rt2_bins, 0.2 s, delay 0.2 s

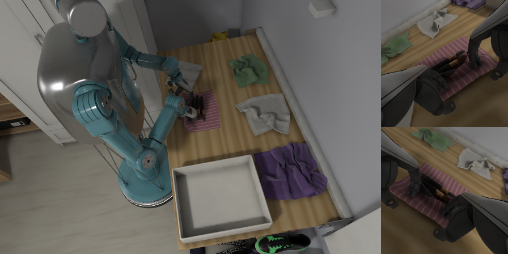R 324 -22 821, -36 26 -89, 92 -5 -39, 36, tips 15 21 124, 21 73 125, 4 73 125. L 330 93 819, -39 -21 -90, -92 6 39, 37, tips 15 -21 124, 21 -73 125, 4 -73 125. Base. Camera 328 -798 1915, 1 55 -84, 98 -18 -11

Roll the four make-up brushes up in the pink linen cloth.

0 122 128 127 128 127 128 155 128 128 128 128 128 128 128 128 128 123 128 127 128 126 128 156 128 128 128 128 128 128 128 128 128 128 128 128
